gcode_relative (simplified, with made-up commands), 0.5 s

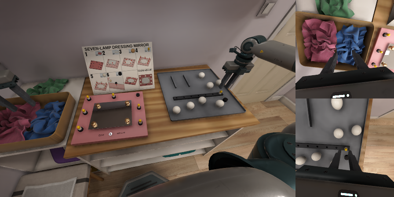R 467 -651 81, 0 1 -100, -28 -96 -1, 29. L 611 411 156, 0 0 -100, 12 -99 0, 60. Base. Head -19 49. Camera 128 -27 572, 62 -21 -76, -33 -95 0

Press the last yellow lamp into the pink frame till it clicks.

T1 G91 G1 X-0.5 Y-3.0 Z-6.6
